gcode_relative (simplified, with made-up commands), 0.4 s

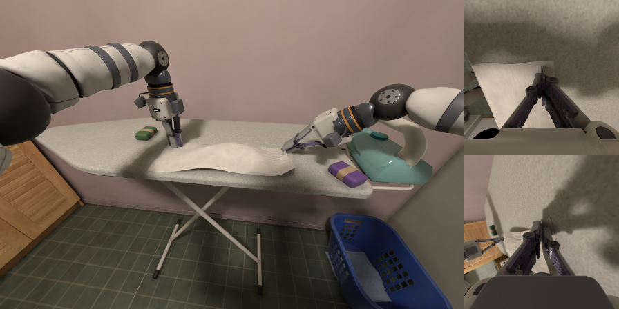R 563 -140 900, 33 64 -69, -32 -62 -72, 4. L 568 221 898, 0 -1 -100, 100 -8 0, 0. Camera 153 7 1153, 82 6 -57, 7 -100 0

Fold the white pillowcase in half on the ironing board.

T1 G91 G1 X-3.4 Y-13.6 Z0.2 A0.0 B0.0 C0.0 S0.0
T2 G91 G1 X0.0 Y0.0 Z0.0 A0.0 B0.0 C0.0 S0.2
